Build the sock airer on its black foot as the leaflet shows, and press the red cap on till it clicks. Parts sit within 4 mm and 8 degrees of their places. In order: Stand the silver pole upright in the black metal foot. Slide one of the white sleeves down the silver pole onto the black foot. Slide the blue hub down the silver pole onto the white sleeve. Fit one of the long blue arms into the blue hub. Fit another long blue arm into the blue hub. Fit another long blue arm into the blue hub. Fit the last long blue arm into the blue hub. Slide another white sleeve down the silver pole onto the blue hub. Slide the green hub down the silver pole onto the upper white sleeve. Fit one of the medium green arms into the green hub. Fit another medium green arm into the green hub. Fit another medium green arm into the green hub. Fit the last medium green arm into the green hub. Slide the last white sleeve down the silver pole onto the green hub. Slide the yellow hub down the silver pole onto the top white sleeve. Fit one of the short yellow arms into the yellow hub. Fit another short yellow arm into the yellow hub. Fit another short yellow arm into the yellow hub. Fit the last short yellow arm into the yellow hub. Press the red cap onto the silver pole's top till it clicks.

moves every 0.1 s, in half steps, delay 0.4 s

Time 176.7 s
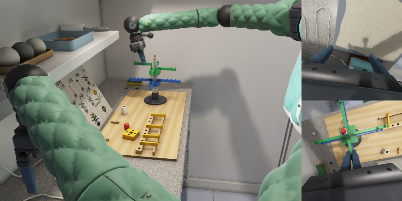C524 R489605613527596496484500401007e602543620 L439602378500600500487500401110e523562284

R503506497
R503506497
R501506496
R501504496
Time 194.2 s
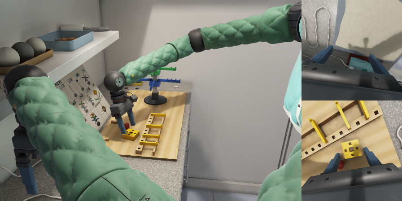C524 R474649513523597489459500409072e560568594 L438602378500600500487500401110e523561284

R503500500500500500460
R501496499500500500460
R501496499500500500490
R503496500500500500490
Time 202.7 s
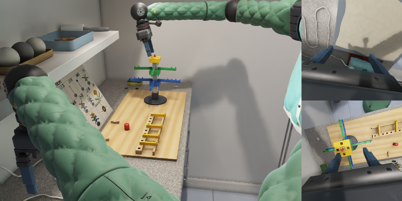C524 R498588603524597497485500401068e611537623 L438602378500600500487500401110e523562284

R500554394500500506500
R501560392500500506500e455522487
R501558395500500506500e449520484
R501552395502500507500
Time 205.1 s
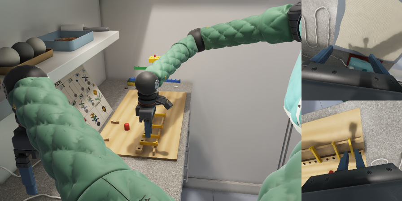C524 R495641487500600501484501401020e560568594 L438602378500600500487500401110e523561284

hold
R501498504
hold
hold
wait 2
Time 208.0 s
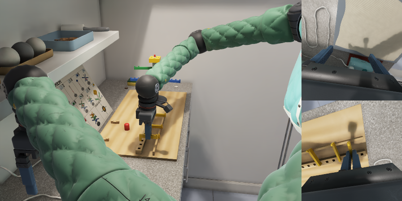C524 R495643489500600500480500402007e562569596 L438602378500600500487500401110e523561284

R496454582500564500500e540474530
R494454586500568500500e540474528
R494454584500568500500e537476525
R494452581500566500500
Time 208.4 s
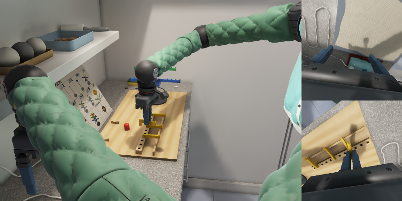C524 R494632499499600500454500411007e568564601 L438602378500600500487500401110e523561284

R493452582501568499500
R493452582501568499500
R494454584500568500500
R494454581501566501500
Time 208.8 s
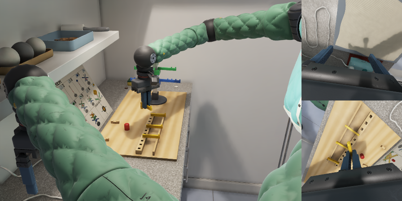C524 R493622517500600500417500444007e579558609 L439602378500600500487500401110e523561284

R494454581501566501500
R494452581500566500500
R496452582500568500500
R494452581501568499500e517482508
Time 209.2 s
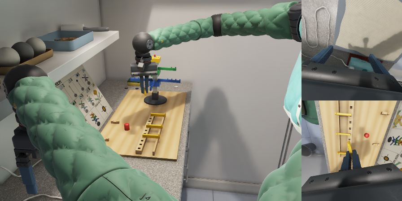C524 R491612535500600500400500493007e590553615 L438602378500600500487500401110e523562284

R494454578501566499500e513478507
R494452578501566501500
R494450581501566501500
R494452581501566499500
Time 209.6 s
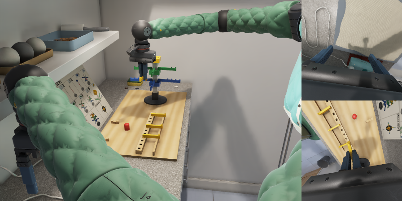C524 R489603554500600500410500543007e598548619 L439602378500600500487500401110e523562284

R494454581501566499500
R494458578501566501500
R497464572501562501500
R502476561500554500500
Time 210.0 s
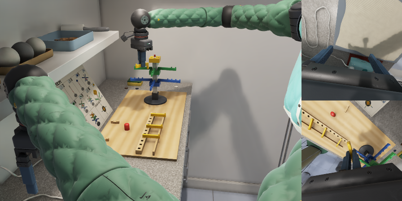C524 R487593572500600500442500581007e605543621 L439602378500600500487500401110e523562284

R507488551500544500500
R506502537503534500500
R506508525503524500500
R507512513500514500500
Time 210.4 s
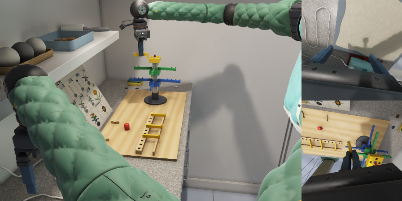C524 R486586587500600500481500598007e608541622 L439602379500600500487500401110e523562284

R509512503
R508508497
hold
R503496497
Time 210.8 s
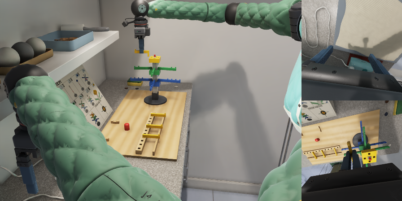C524 R486585598501600500514500599007e611541623 L439602378500600500487500401110e523562284

hold
hold
hold
R503496494
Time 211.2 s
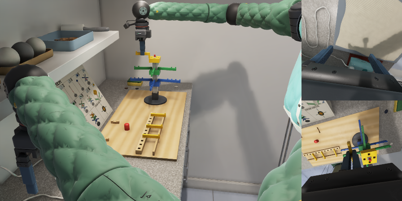C524 R487587599501600500516500599007e612541623 L439602378500600500487500401110e523562284

hold
R503494494
hold
hold
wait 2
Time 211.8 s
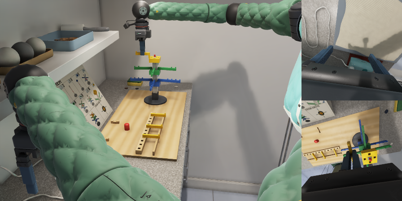C524 R487587599501600500516500599007e612541623 L439602378500600500487500401110e523562284

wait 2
R503496503
R504496510
R506496520
R509496528
R509498534
R509498537
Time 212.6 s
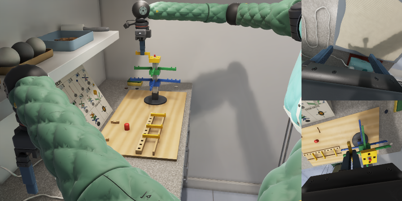C524 R487587599501600500516500599007e612541623 L439602378500600500487500401110e523562284

R508498535
R508498532
R507500521
R506500514
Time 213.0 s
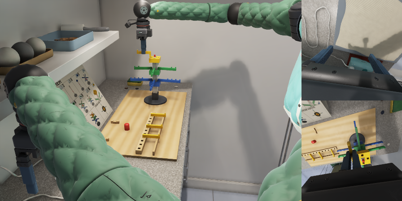C524 R489587606501600500516500599007e614541623 L439602379500600500487500401110e523562284

R503498506
hold
hold
R503496497
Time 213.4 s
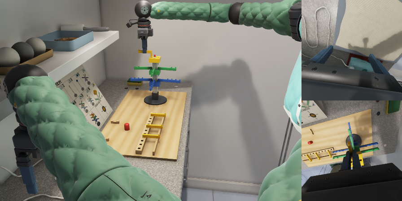C524 R490588613501600500516500599007e616541624 L439602378500600500487500401110e523562284

R503500497
R503504497
R503506497e483498497
R503506497e483498497
R503506497e482508496
R503508497501500501500
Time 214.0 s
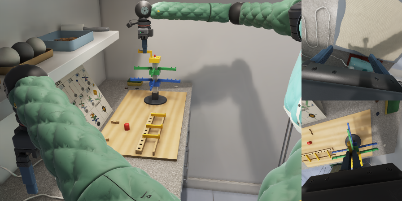C524 R490589613501600500516500599007e617541624 L439602378500600500487500401110e523562284

R503508497
R503506497
R501506499
R501506499
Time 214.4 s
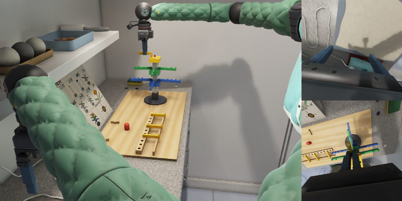C524 R490591613500600500516500599007e617540624 L439602378500600500487500401110e523562284

hold
hold
R503496497501500501500
hold
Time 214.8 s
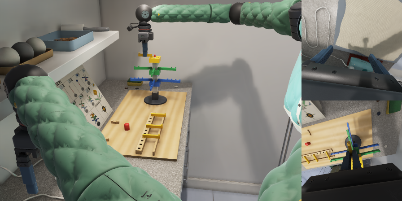C524 R490593613500600500516500599007e617541624 L439602378500600500487500401110e523561284

R503496497500500500513
hold
hold
hold
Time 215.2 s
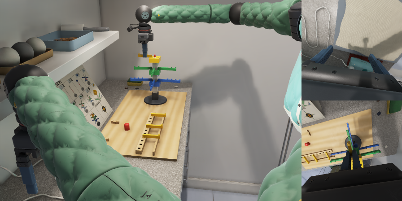C524 R490594613500600501516500599007e617541624 L439602378500600500487500401110e523561284

R503494497
R503484497
R503472494
R503462483
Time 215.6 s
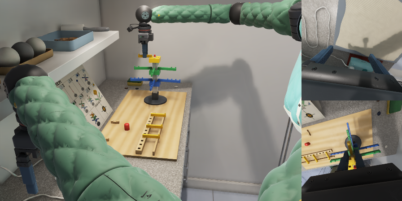C524 R490594613500600500516500599020e617541624 L439602378500600500487500401110e523561284

R504460470500500503500
R506470453501500504500
R509486439501500504500
R509504422500500506500
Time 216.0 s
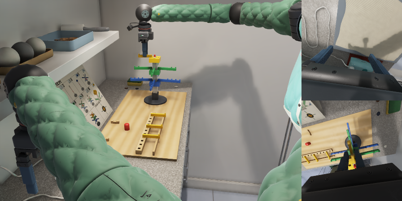C524 R490592613500600500516500599020e617540624 L439602378500600500487500401110e523561284

R510518409500500506500
R511534399502500507500
R512546395502500507500
R514554394500500508500e474516495
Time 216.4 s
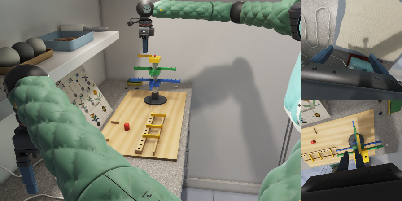C524 R491586604497600501516499599020e618539624 L439602378500600500487500401110e523561284

R512554398500500508500
R511554397500500508500
R512554392500500506500
R512552392500500506500
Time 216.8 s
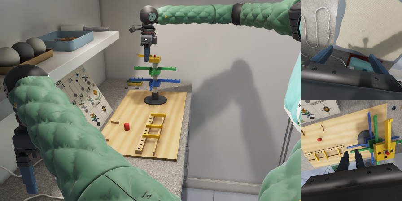C524 R493594583492600502516499599020e617542624 L439602378500600500487500401110e523561284

R512550392500500508500
R514548391500500508500
R514546391500500508500e436536477
R514546391502500507500
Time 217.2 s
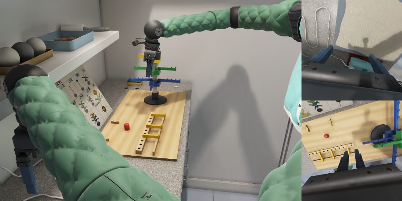C524 R495606561487599503517499599020e613546623 L439602378500600500487500401110e523562284

R514544388502500507500
R512544392502500507500
R512544398502498507500
R511544411500498506500
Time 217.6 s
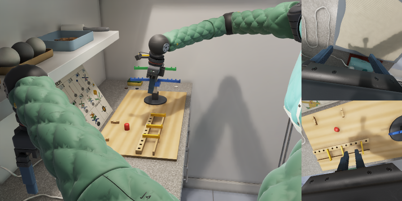C524 R497616541482598503517500599020e603553620 L439602378500600500487500401110e523562284

R510544426500500506500e447542466
R509542445
R508540460500500503500
R507534476
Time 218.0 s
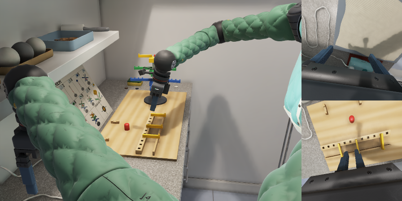C524 R500628515476597505516499599020e590564613 L438602378500600500487500401110e523562284

R503520491
R503510500499500501500
R501502501
hold
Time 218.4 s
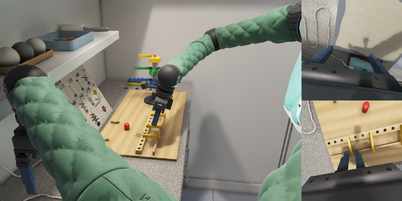C524 R502638502473596505516500599020e582572607 L438602378500600500487500401110e523561284

hold
hold
hold
R501498501
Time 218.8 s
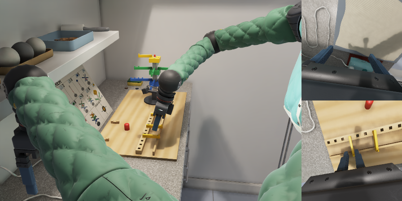C524 R502641501472596504516500599020e582574606 L439602378500600500487500401110e523561284

R503498503
hold
hold
hold
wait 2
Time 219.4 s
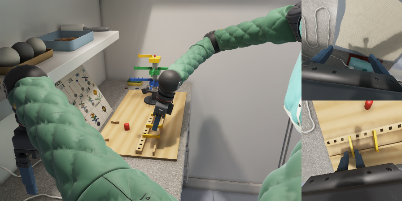C524 R501641501472596504516500599020e582574606 L438602378500600500487500401110e523561284

hold
R497512500
R493528502
R492536503
R493536502
R494530500
R496522501501500499480
R500510500
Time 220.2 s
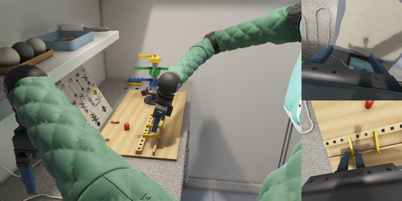C524 R500644502472596504516500599020e582575606 L439602378500600500487500401110e523561284

hold
R503500500
R501498501e489496497
R501488501
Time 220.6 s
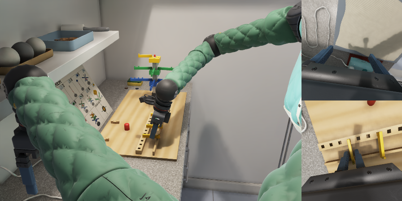C524 R499651502473596504516500599020e581578604 L438602378500600500487500401110e523561284

R501472501
R503450503500502500500
R502436510500504500500
R502428524500512500500
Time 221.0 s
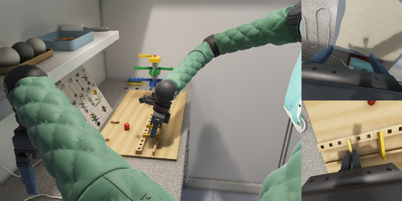C524 R499652502473596505516500599007e581578604 L439602378500600500487500401110e523562284

R504428540500520500500
R504430554500528500500e517464520
R501428568500536500500e522462521
R501432582500542500500e530462524
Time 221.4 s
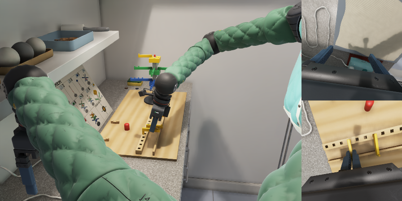C524 R498643503473596505518500598007e581574606 L438602378500600500487500401110e523562284

R502432593500546500500
R503430598500550500500
R503430600503552500500
R503432598503550500500
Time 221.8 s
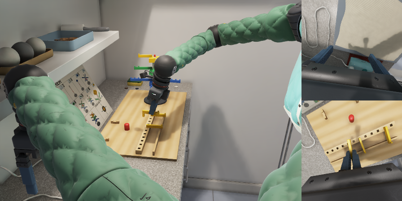C524 R498627514475596510538500593007e587565611 L439602378500600500487500401110e523561284

R503430598500550500500
R503430598500552500500e526464514
R503430598501552499500
R503428598501552499500
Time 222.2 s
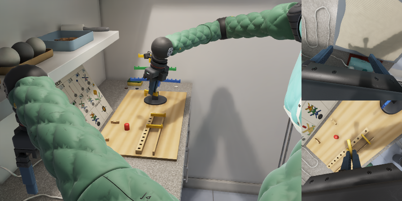C524 R499613535480596519568500573007e597557617 L439602378500600500487500401110e523562284

R504432593500550500500
R506436595501550501500
R506444592503548500500
R504460579501540499500
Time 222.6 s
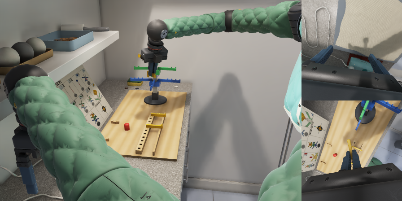C524 R499598557489596525591500541007e606549621 L439602378500600500487500401110e523562284

R504482562500532500500
R504498551501526501500
R503508537503518500500
R505512521
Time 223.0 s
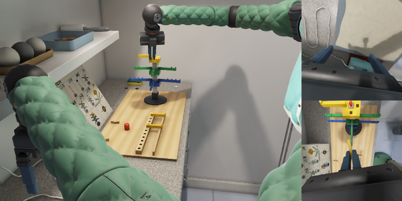C524 R499585578499596527600500505007e612544623 L439602378500600500487500401110e523562284

R503514508500502500500
hold
hold
R503496497
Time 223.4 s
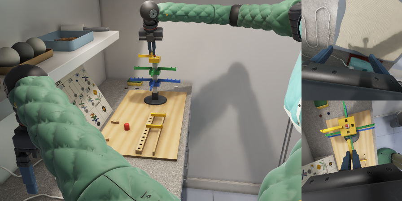C524 R500585590504596527599500485007e614543623 L439602378500600500487500401110e523562284

hold
hold
hold
R503496494
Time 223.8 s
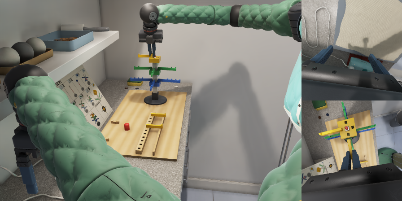C524 R500587592505596527599499484007e615544623 L439602378500600500487500401110e523562284

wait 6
R503496500
R503496503
R503496506
R503496508
R504496510
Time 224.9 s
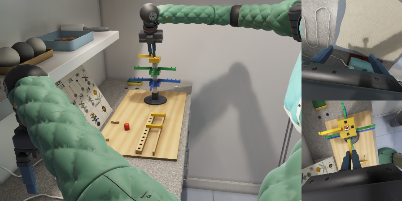C524 R500587591505596527599500484007e615544623 L439602378500600500487500401110e523562284

R506496508
R504498507
R504498507
R503498508
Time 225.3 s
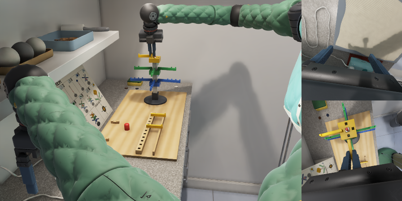C524 R500587593505596527599499484007e616543623 L439602378500600500487500401110e523562284

R503498508
R503500506
R503504500
R503506497
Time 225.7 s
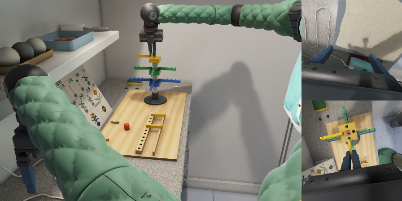C524 R500587595505596527599499484007e617543624 L439602378500600500487500401110e523562284

R503506497
R503506497
R503506497501502501500
R503506497
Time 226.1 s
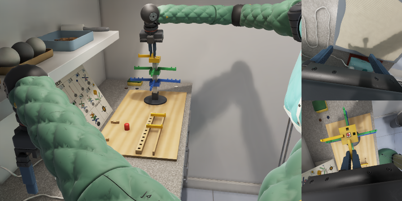C524 R500588597505596527599499484007e618543624 L439602378500600500487500401110e523562284

R503506497
R503506497499500501500
R501506499
R501504499
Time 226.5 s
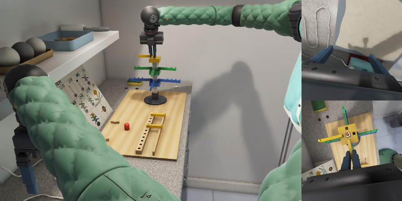C524 R501590597505596527599500484007e618543624 L439602378500600500487500401110e523562284

R501500496
hold
hold
hold
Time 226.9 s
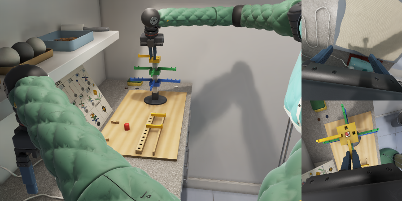C524 R501593597504596527599500483007e619544624 L439602378500600500487500401110e523562284

R503498497500500500513
hold
hold
hold
